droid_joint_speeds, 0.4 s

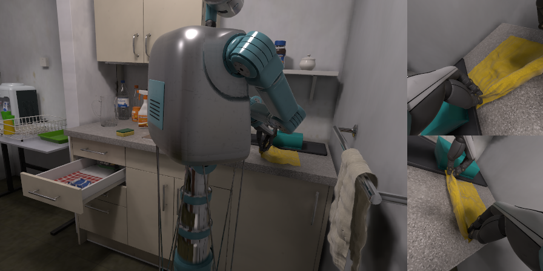R joints 52 -7 -86 80 15 -96 95, 399 98 358, -4 0 -100, 98 -20 -4, 0, tips 13 42 124, 21 47 125, 4 49 125. L joints 47 36 -50 72 65 -54 -20, 552 235 358, -3 3 -100, -76 65 4, 0, tips 14 -40 125, 22 -52 126, 3 -51 125. Torso joints 472. Base. Camera -396 -807 706, 44 86 -25, 89 -45 5

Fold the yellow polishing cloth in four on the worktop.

[-0.06, -0.10, -0.02, -0.14, 0.07, 0.09, 0.00, 1.00, 0.000, 0.000, 0.000, 0.000, 0.000, 0.000, 0.000, 0.000, 0.000, -0.06, 0.07, -0.03, 0.02, 0.00, -0.04, -0.01, 1.00, 0.000, 0.000, 0.000, 0.000, 0.000, 0.000, 0.000, 0.000, 0.000, -0.002, 0.000, 0.000, 0.000]
